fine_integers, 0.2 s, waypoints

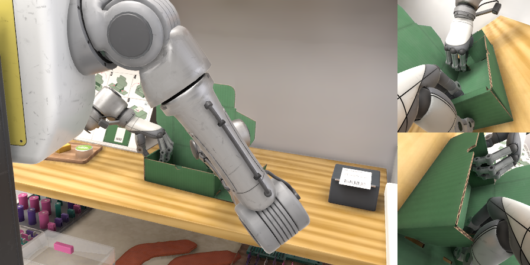R 604 -314 26, 53 -31 -79, 53 85 2, 0, tips 18 44 132, 25 57 135, 7 54 135, -11 53 129. L 613 -112 38, 1 -24 -97, -6 97 -24, 9, tips 17 -39 133, 25 -61 134, 7 -67 135, -11 -75 131. Base. Camera -566 -444 540, 93 16 -31, 18 -98 3
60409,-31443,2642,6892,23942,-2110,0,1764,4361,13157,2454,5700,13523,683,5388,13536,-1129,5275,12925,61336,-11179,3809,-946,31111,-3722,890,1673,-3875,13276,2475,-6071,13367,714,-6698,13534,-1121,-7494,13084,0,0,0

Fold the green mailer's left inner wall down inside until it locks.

60374,-31603,1932,6904,23967,-2143,0,3064,7961,11057,2004,3262,12181,471,3692,12442,-1123,5082,12830,61290,-11416,3177,-963,31419,-1005,0,1773,-7075,11676,2175,-4516,12696,627,-5305,13002,-1125,-7206,13024,-2,-15,1
